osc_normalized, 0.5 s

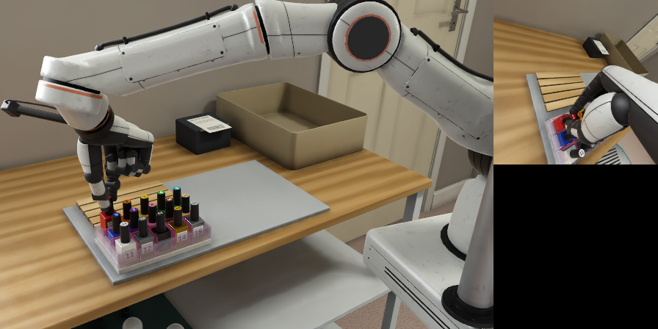R 384 623 121, 3 1 -100, 84 -55 1, 3, tips 21 47 176, 23 80 178, 9 64 89, -14 61 79, -31 60 72. Camera -487 717 593, 83 -35 -43, -37 -93 4

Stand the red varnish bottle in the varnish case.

[0.002, 0.002, -0.119, 0.000, 0.000, 0.000, 1.00, 0.000, 0.000, 0.000, 0.000, 0.000, 0.000, 0.000, 0.000, 0.000, 0.000, 0.000, 0.000, 0.000, 0.000, 0.000]
